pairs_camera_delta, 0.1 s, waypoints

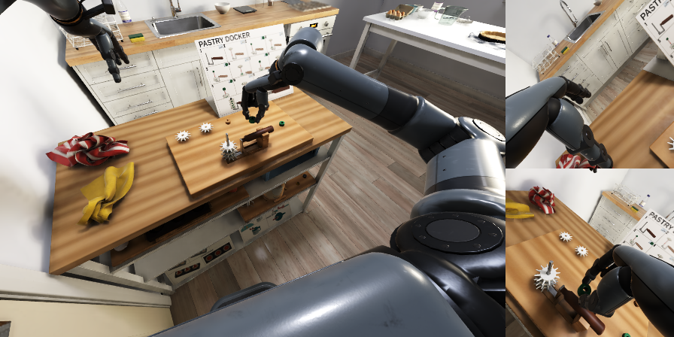R 1 -161 566, -11 72 69, -74 -52 43, 7, tips 16 29 123, 25 61 125, 6 44 65, -13 41 57. L -386 -290 534, 0 61 79, 31 75 -58, 96, tips 17 13 122, 29 -106 123, 6 -107 125, -18 -107 121. Camera 523, 0 -61 -79

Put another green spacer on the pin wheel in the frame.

R: position x=-64 y=+6 z=-25 rotation rx=+0.0 ry=-8.3 rz=-10.1 grip=-7 thumb thumb_x=+3 thumb_y=+10 thumb_z=-2 index index_x=-1 index_y=-9 index_z=-4 middle middle_x=+0 middle_y=+1 middle_z=-2 ring ring_x=+0 ring_y=+0 ring_z=+0 | L: position x=+0 y=+0 z=+0 rotation rx=+0.0 ry=+0.1 rz=+0.0
